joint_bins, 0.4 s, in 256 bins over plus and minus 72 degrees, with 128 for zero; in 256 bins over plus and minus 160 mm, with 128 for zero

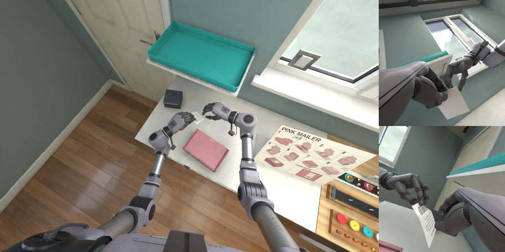R joints 18 4 67 -102 67 105, 549 -47 980, 12 60 -79, 49 66 57, 11, tips 15 34 125, 22 60 125, 5 60 125, -12 61 121, -31 62 109. L joints 0 -7 74 -70 51 65, 512 25 979, 58 -67 -46, -37 29 -88, 0, tips 15 -41 123, 21 -51 125, 5 -54 124, -11 -50 121, -28 -49 109. Torso joints 637. Base. Head 7 69. Camera 215 7 1644, 36 4 -93, 12 -99 0

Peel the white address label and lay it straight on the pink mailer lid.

127 128 129 128 128 128 31 128 128 128 128 128 128 128 128 128 128 128 128 128 128 128 127 127 128 128 128 128 0 128 128 128 128 128 128 128 129 128 128 128 128 128 128 128 128 124 123 129 128 128
